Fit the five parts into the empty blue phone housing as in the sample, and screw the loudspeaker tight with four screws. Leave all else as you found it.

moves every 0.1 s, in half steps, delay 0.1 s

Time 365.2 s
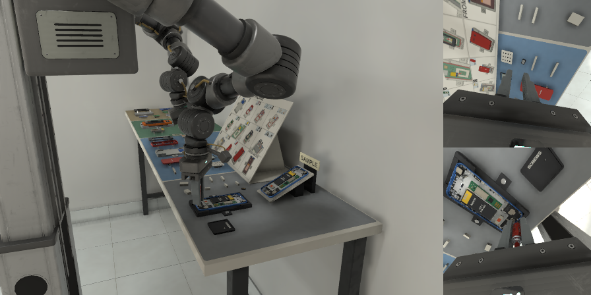C516 R487597454500600500452500412015e528506416 L480574535532594515410535474022e450480584

R499504497500632500500e501498503
R499504497500630500500e498506496
R499504497500630500500e500500500
R498504499500632500500
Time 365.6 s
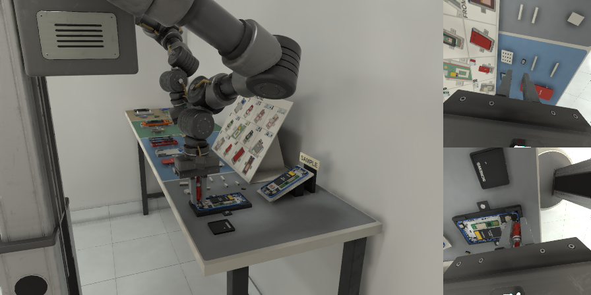C516 R487597453500600500402500482015e528506416 L480574535532594515410535475022e450480584

R498504499502632501500e498512492
R498504499502624501500
R500504500502582501500
R500502500499536502500
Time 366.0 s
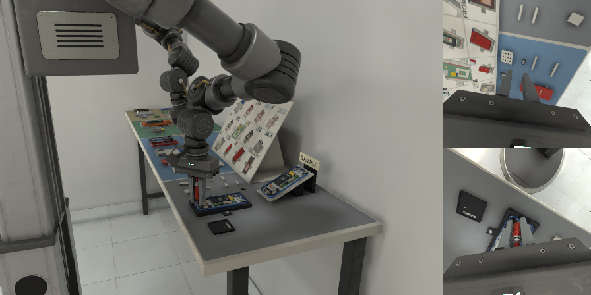C516 R486597453500600500418500557015e528509414 L480574535532594515410535475022e450480584

hold
hold
R501500498
R499496497500490500500
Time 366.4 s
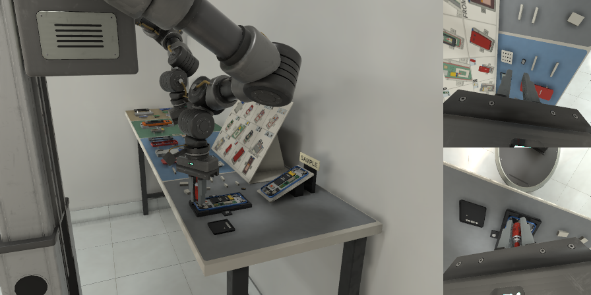C516 R486597453500600500420500560015e528509414 L480574535532594515410535475022e450480584

R501496498500450500500e507478511
R500496500500404500500
R499498502500376500500
R500500500500370500500
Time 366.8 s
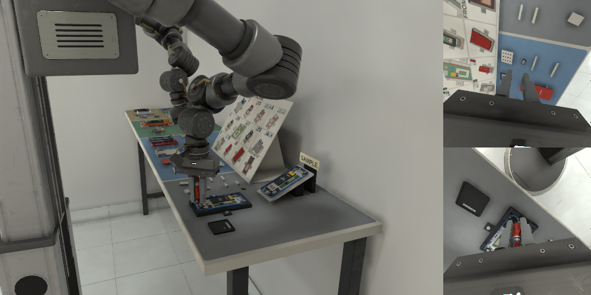C516 R486596453500600500401500510015e529504416 L480574535532594515410535475022e450480584

R500500500500370500500e503464525
R500500500500370500500e502478515
R500498500500368500500e501486510
R500500500500368500500e499504497
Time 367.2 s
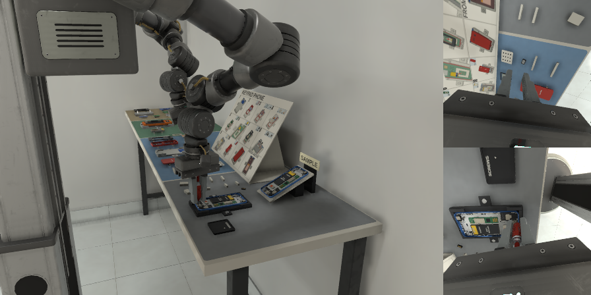C516 R487596453500600500429500430015e529500419 L480574536532594515410535474022e450480584

R500498500500368500500
R500500500500370500500e500500500
R500498500500368500500e498504499
R500500500500368500500e499506497
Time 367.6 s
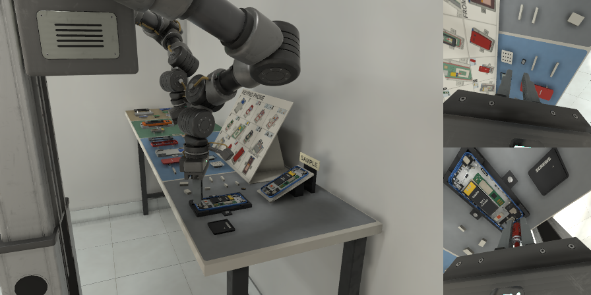C516 R487596453500600500511500401015e529500419 L480574535532594515410535474022e450480584

R500500500501368498500e499506497
R500500500501368498500
R500500500500368500500e500500500
R500498500498370499500e499498502
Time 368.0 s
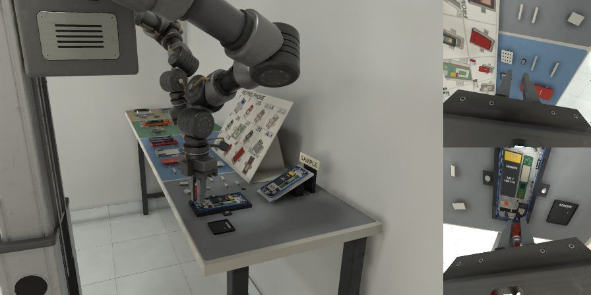C516 R487596454500600500585500447015e529500420 L480574535532594515410535475022e450480584

R498500499498370499500e499508494
R498500499500378500500
R500500500500418500500
R500500500
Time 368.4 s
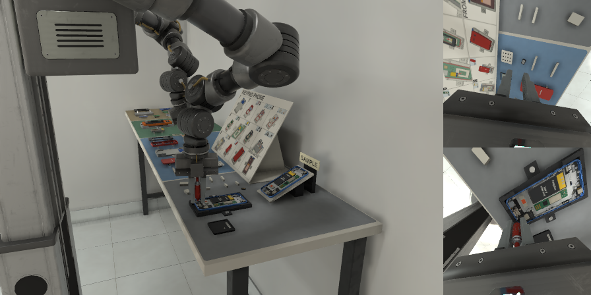C516 R486596454500600500598500520015e529499420 L480574535532594515410535475022e450480584

R500502500
R501506498500510500500
R501504498500550500500
R501502498500594500500
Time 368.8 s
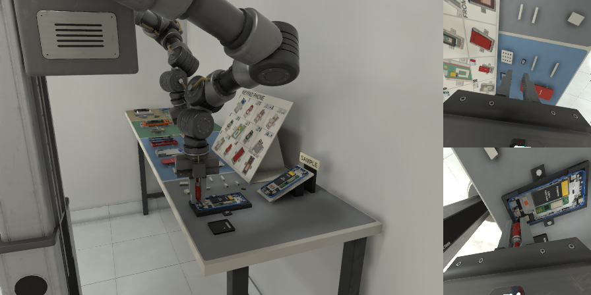C516 R487597454500600500599500512015e529500420 L480574535532594515410535475022e450480584

R500502500502622501500e497526482
R500502500502632501500
R500502500500632500500e496526483
R500502500500632500500e497514493
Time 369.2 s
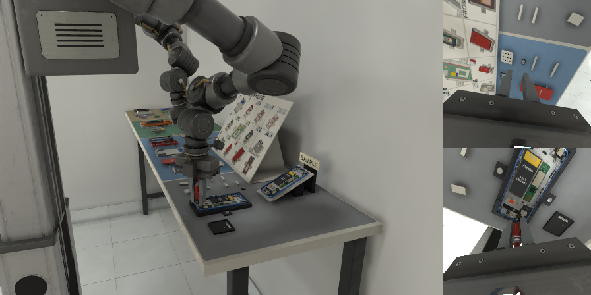C516 R487597454500600500574500433015e528506416 L480574535532594515410535474022e450480584

R500502500500632500500e500502500
R501502498500632500500e500498500
R499502497500632500500e499502497
R499502497500630500500e499502497
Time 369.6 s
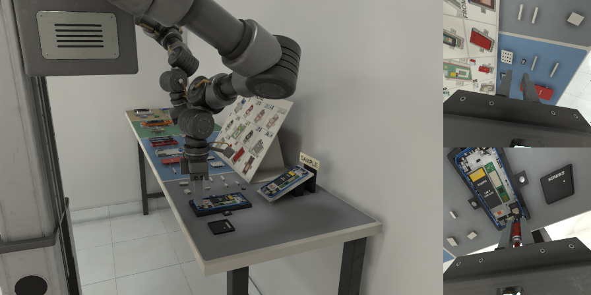C516 R487597453500600500494500400015e528506416 L480574535532594515410535475022e450480584

R498502499500630500500e501498503
R498502499502632501500e500502500
R498502499502632501500e500500500
R498502499500630500500e499506494
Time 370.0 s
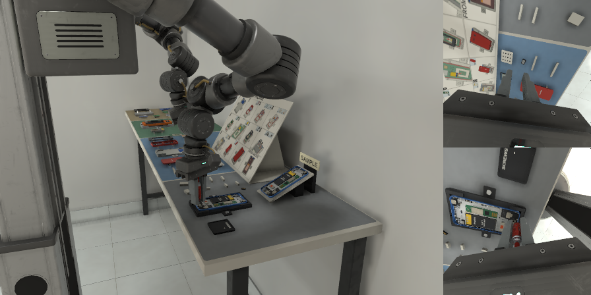C516 R487597453500600500418500442015e529506416 L480574535532594515410535475022e450480584

R500502500500630500500e500500500
R500502500500630500500e499506497
R500502500502630501500e499512490
R500502500502624501500e497516489
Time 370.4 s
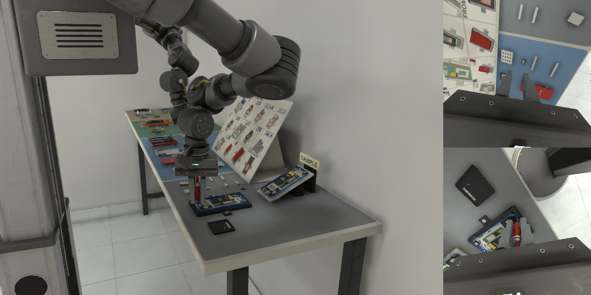C516 R486597453500600500403500526015e528507415 L480574535532594515410535475022e450480584

R500502500502582501500
R500502500500536500500
hold
hold
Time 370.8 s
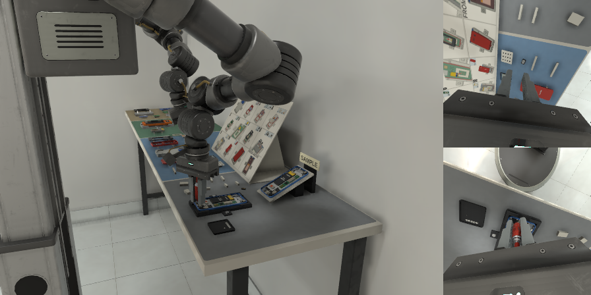C516 R486597453500600500420500560015e528508414 L480574535532594515410535475022e450480584

hold
R500498500
R500496500500490500500
R500496500500448500500
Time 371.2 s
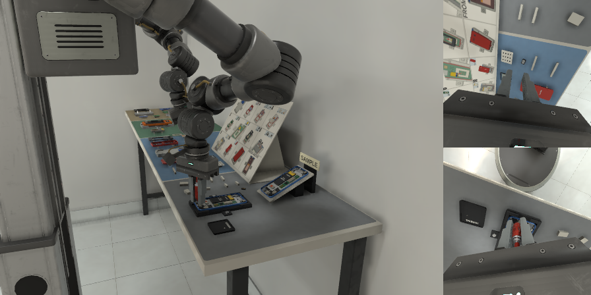C516 R487597453500600500419500558015e528508414 L480574535532594515410535475022e450480584

R500498500500404500500e507472516
R500498500500376500500
R501498498500368500500
R501498498500370500500
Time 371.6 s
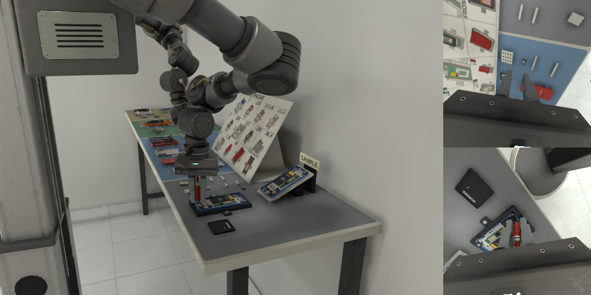C516 R487596453500600500401500488015e529503418 L480574535532594515410535475022e450480584

R500500500498370499500e502484513
R500500500498368499500
R500500500500368500500e499498502
R500498500500368500500e501500498
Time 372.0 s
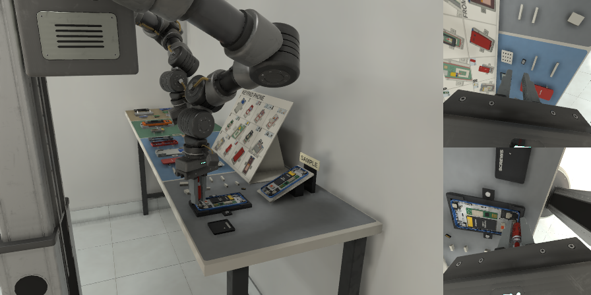C516 R487596453500600500447500415015e529500420 L480574535532594515410535475022e450480584

R500500500500368500500e499504497
R500500500500368500500e498504499
R500500500500368500500e499498502
R500500500500370500500e501500498
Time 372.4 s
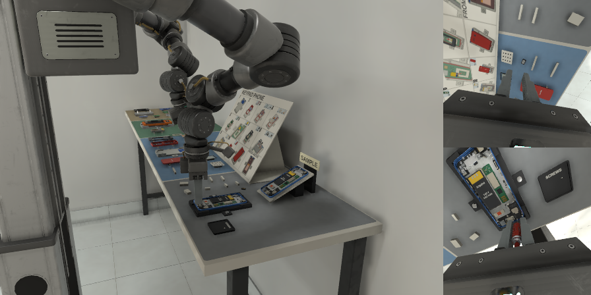C516 R487596453500600500533500405015e529500419 L480574535532594515410535475022e450480584

R500498500500370500500e501496503
R500500500500368500500e499504497
R500500500500366500500e500500500
R500500500500368500500e499504497
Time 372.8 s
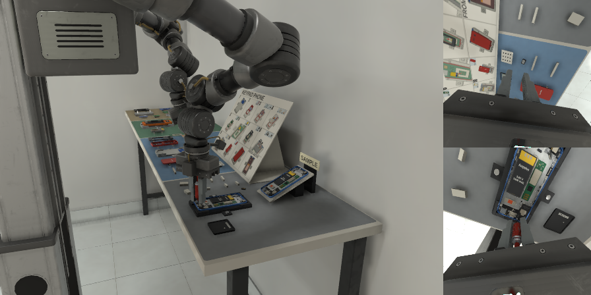C516 R487596454500600500594500466015e529500419 L480574535532594515410535475022e450480584

R498498499500376500500
R498500499500418500500
hold
R500502500e499508494
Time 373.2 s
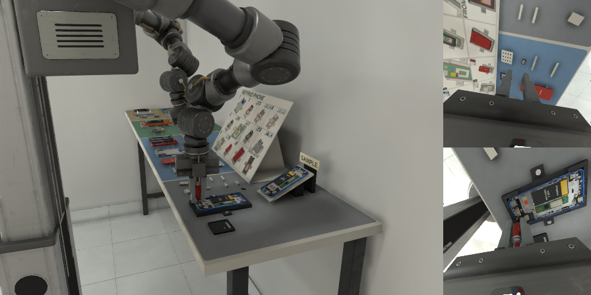C516 R486596454500600500597500523015e529499420 L480574535532594515410535475022e450480584

R500504500500510500500e497518489
R501504498500550500500
R500504500500594500500
R500502500500622500500
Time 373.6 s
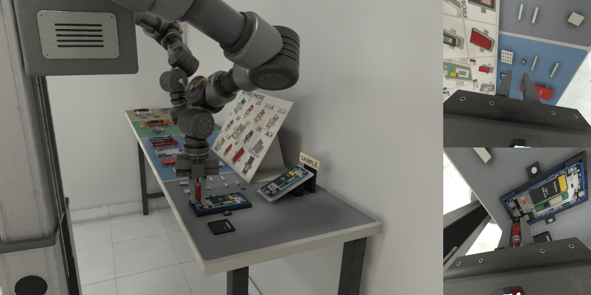C516 R487597454500600500600500493015e529503417 L480574535532594515410535475022e450480584

R500502500500630500500e497518489
R501502498501632498500
R501502498500630500500e500500500
R501502498500630500500e500500500
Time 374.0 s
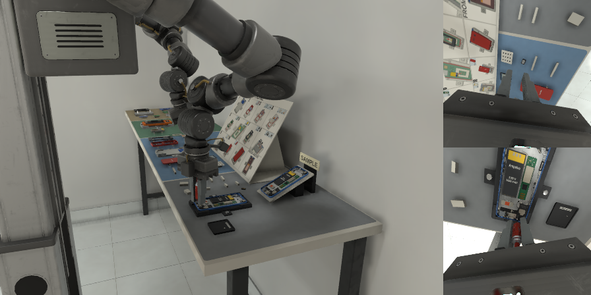C516 R487597454500600500558500419015e528506415 L480574535532594515410535475022e450480584

R501502498500632500500e501494503
R498502499500632500500e498504499
R498502499500632500500e500500500
R498502499500630500500e500500500
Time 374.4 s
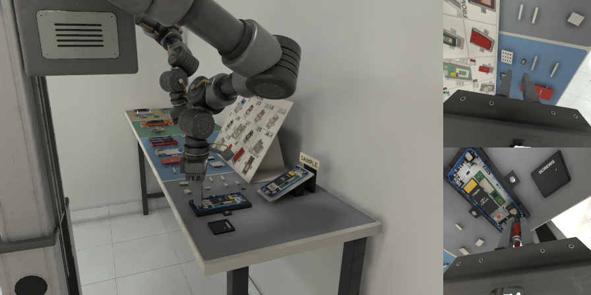C516 R487597453500600500472500404015e528506416 L480574535532594515410535474022e450480584

R500502500500632500500e500500500
R500502500500632500500e501502498
R500502500502630501500e501502498
R500502500503630499500e499502497
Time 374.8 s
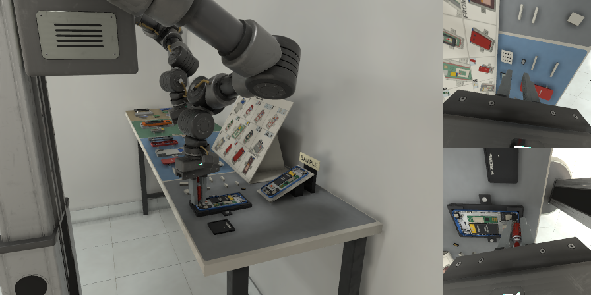C516 R487597453500600500408500461015e528506416 L480574535532594515410535475022e450480584

R500502500500630500500e499504497
R500502500500632500500
R500502500500624500500e496514491
R500502500502582501500
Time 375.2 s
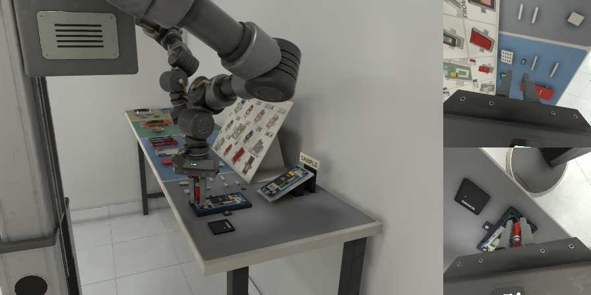C516 R487597453500600500411500546015e528508414 L480574535532594515410535475022e450480584

R500502500502534501500
hold
hold
R500498500
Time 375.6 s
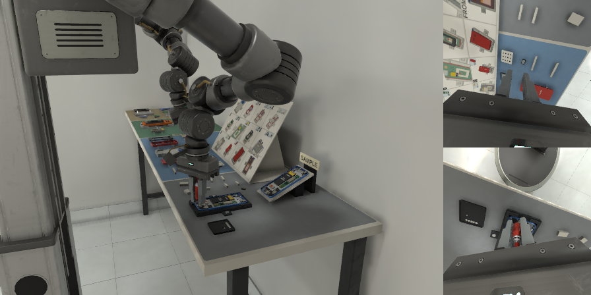C516 R487597453500600500420499559015e528508414 L480574535532594515410535474022e450480584

R500496500498492499500
R500496500498450499500e505480515
R498496499500404500500
R500498500500376500500
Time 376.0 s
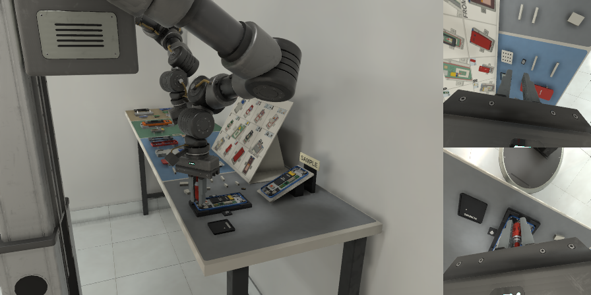C516 R487596453500600500405500532015e529505416 L480574535532594515410535475022e450480584

R501500498500370500500e506462525
R500500500500368500500e504470521
R500498500500370500500e501486510
R500498500500370500500e499504497
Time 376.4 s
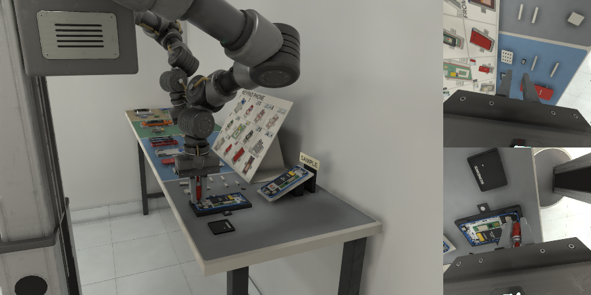C516 R486596453500600500415500447015e529500419 L480574536532594515410535475022e450480584

R501498498500368500500
R501500498498368499500e499500502
R500500500498370499500e498498503
R499500502500368500500e498508496
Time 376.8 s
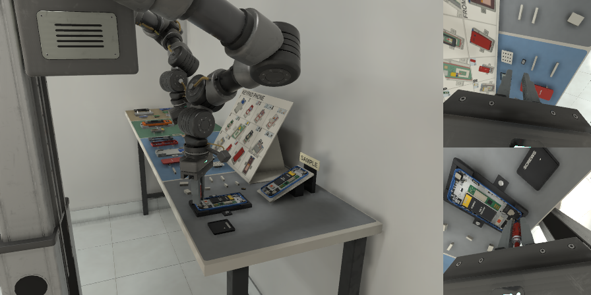C516 R487596453500600499488499401015e529500420 L480574535532594515410535475022e450480584

R499500502500366500500e501502498
R500500500500370500500e501502498
R500500500500368500500e501496503
R500500500500370500500e500498500
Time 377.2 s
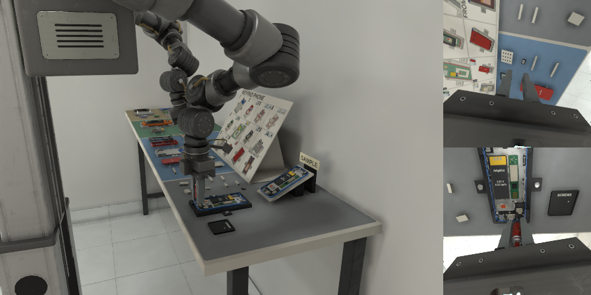C516 R487596453500600500570500429015e529500420 L480574535532594515410535475022e450480584

R498500499500368500500e499504497
R498500499500370500500e501500498
R500500500500376500500e501496503
R500498500500418500500
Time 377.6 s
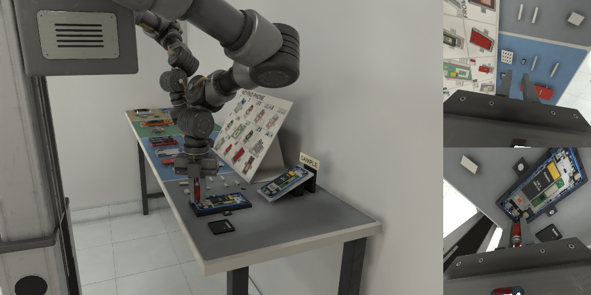C516 R487596453500600500600500508015e529500420 L480574535532594515410535475022e450480584

R500500500
R500502500
R500506500500510500500
R501504498500550500500
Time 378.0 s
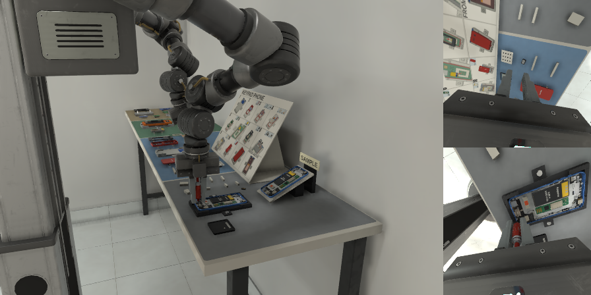C516 R486597454500600500598500522015e529500420 L480574535532594515410535475022e450480584

R501502498500594500500
R500502500500622500500
R500502500500630500500e496526483
R500502500500632500500e497516489
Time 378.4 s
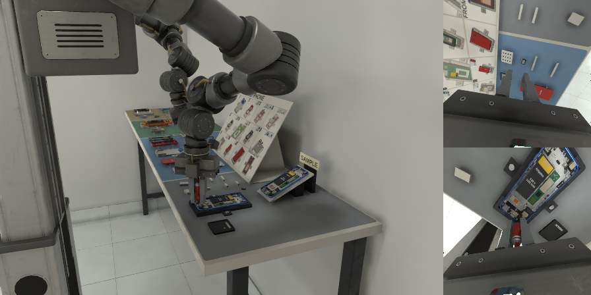C516 R487597454500600500587500451015e528505416 L480574535532594515410535475022e450480584

R500502500500632500500e499504497
R500502500500632500500e499504497
R500502500501632498500e501498503
R501502498501632498500e499504497
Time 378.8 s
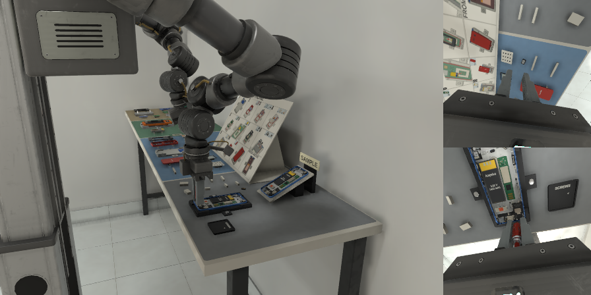C516 R487597454500600500517500401015e528506416 L480574535532594515410535475022e450480584

R501502498500632500500e500498500
R499502497502630501500e499502497
R498502499502632501500e502496501
R498502499500630500500e499506497
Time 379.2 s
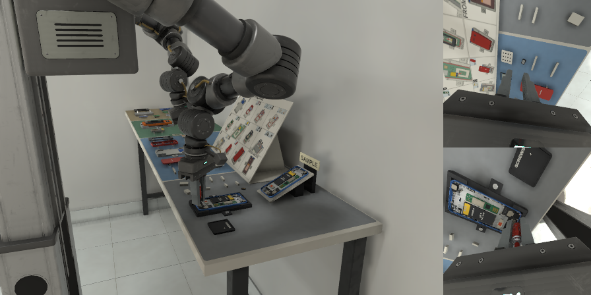C516 R487597453500600500433500426015e529506416 L480574535532594515410535474022e450480584

R498502499499630502500e499500502
R500502500500632500500e498508496
R500502500502632501500e501500498
R500502500502630501500
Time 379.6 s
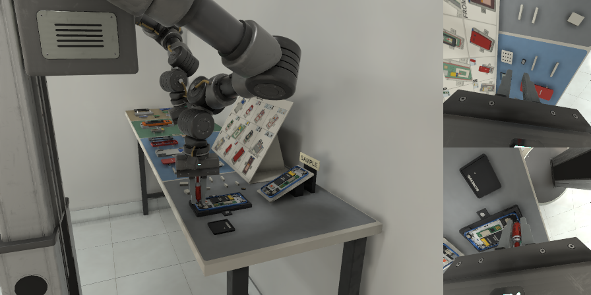C516 R487597453500600500400500505015e528506415 L480574535532594515410535474022e450480584

R500502500502622501500e496518488
R498502499500580500500
R500502500500534500500
hold
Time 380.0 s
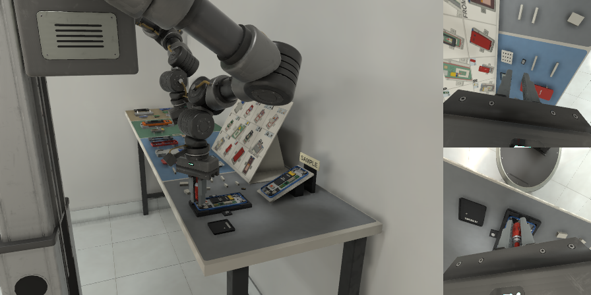C516 R486597453500600500419500559015e528509414 L480574535532594515410535475022e450480584

hold
R500498500500500500500
R500496500500492500500e504484509
R500496500500450500500e507474516
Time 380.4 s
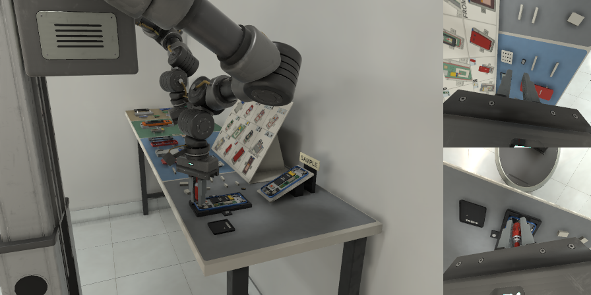C516 R487597453500600500419500558015e528508414 L480574535532594515410535475022e450480584

R500496500500404500500
R500498500500376500500e507466523
R501498498500370500500
R501500498500368500500
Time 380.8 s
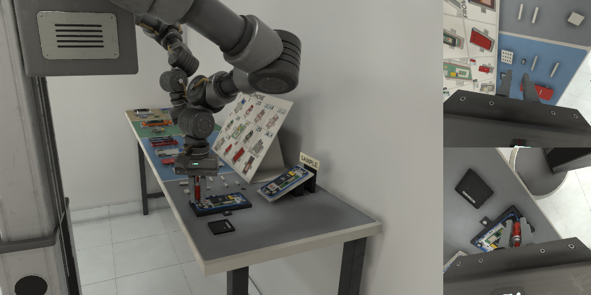C516 R487596453500600500401500488015e529501418 L480574535532594515410535475022e450480584

R500500500498368499500e500494504
R500500500498368499500
R500500500500370500500e498504499
R500500500500370500500e502498501
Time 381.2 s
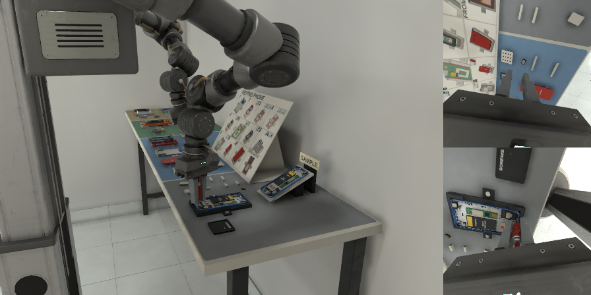C516 R487596453500600500447500415015e529500420 L480574535532594515410535474022e450480584

R500500500500370500500e500506496
R500498500500368500500e498502499
R500500500500368500500e498502499
R500500500500370500500e499498502
